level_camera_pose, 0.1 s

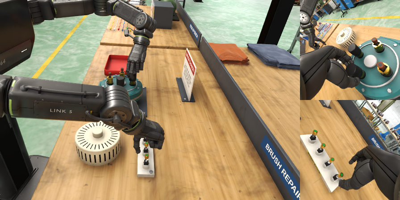R 27 461 442, 0 100 0, 91 0 42, 30, tips 13 10 105, 12 69 105, 5 37 62, -9 33 56, -18 33 50. L -39 420 800, 0 100 1, 28 -1 96, 34, tips 12 -16 104, 20 -62 105, 5 -62 106, -8 -34 55, -18 -33 50. Base. Camera 1435, 4 56 83, 100 -7 0
R507615360500600500591500542030t500500500i500500500m500500500r500500500l500500500 L490605450500600501528499596034t500500500i500500500m500500500r500500500l500500500 B500500500

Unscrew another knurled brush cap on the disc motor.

R507615360500600500591500542031i500501500 L490605449500600500559500581025t500495500i500504500m500505500l501500500
